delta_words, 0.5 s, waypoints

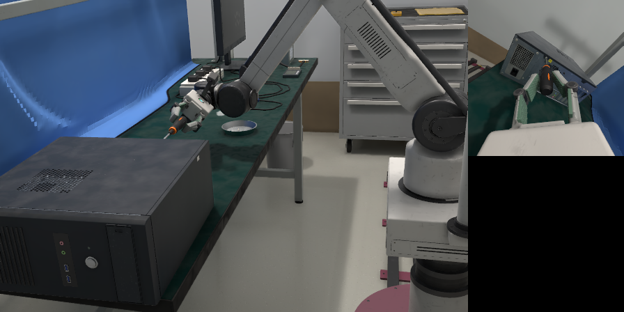R -157 414 1303, -22 0 -97, -72 -68 16, 27. Camera 563, -2 37 93, 100 6 0

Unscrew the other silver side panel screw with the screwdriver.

R up 1 tipnear 14 tipright 57 close 27
